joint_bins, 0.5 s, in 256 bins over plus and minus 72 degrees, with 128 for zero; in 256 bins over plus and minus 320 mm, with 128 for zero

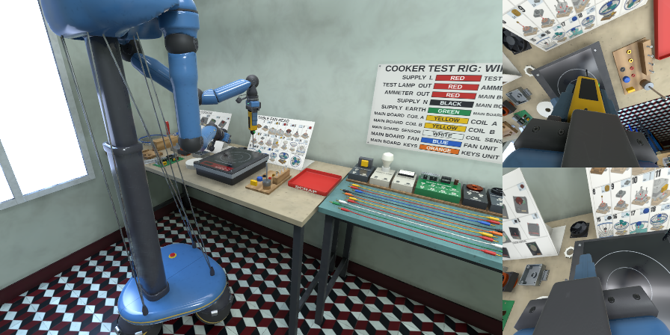R joints -36 -9 99 -24 -35 37, 502 28 160, 80 30 -51, 27 -95 -13, 0. L joints -33 44 64 1 -109 6, 575 -107 279, -2 -1 -100, -45 -89 2, 46. Torso joints 789. Base. Camera -522 -1108 612, 68 63 -38, 67 -74 -2

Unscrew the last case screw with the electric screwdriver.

127 128 129 127 127 129 0 128 127 131 128 127 128 91 128 151 107 137
